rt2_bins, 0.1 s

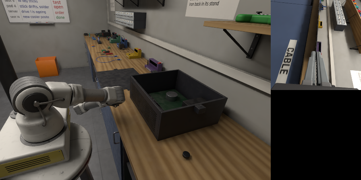R 294 527 -10, 71 71 0, 0 0 100, 3. Camera 184 -477 562, 32 81 -49, 94 -35 3

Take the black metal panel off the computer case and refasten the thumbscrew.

0 128 129 128 128 128 128 255
